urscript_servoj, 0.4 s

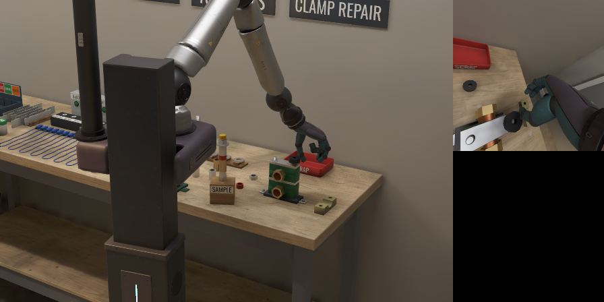R joints 18 53 -12 107 39 -14 -9, 495 -276 142, 0 0 -100, 58 -81 0, 35, tips 19 28 123, 24 78 126, 6 77 126, -10 40 66, -22 39 60. Torso joints 844. Base. Camera -1503 -717 969, 88 31 -37, 34 -94 0
servoj([0.3222, 0.9178, -0.2077, 1.8643, 0.6730, -0.2522, -0.1559])
rq_move(163)
set_thumb([0.019, 0.028, 0.123])
set_index([0.024, 0.078, 0.126])
set_middle([0.006, 0.077, 0.126])
set_ring([-0.010, 0.040, 0.066])
set_little([-0.022, 0.039, 0.060])
set_torso([0.844])
set_base([0.000, 0.000, 0.0000])

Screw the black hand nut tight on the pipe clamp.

servoj([0.2591, 0.9052, -0.1935, 1.9160, 0.7540, -0.2936, -0.1839])
rq_move(125)
set_thumb([0.011, 0.013, 0.124])
set_index([0.024, 0.078, 0.125])
set_ring([-0.010, 0.040, 0.065])
set_base([0.000, 0.000, -0.0003])
